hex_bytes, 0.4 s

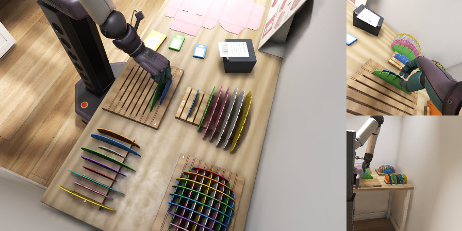R -28 647 470, 9 100 -4, 93 -10 -36, 8, tips 15 35 124, 24 58 125, 6 58 125, -10 40 62, -21 40 57. Base. Camera 754, 2 90 44, 100 -3 0

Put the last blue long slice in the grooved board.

7A2BE57317C2812802E9F80080080080080080080D80780080280A821800800800800800800
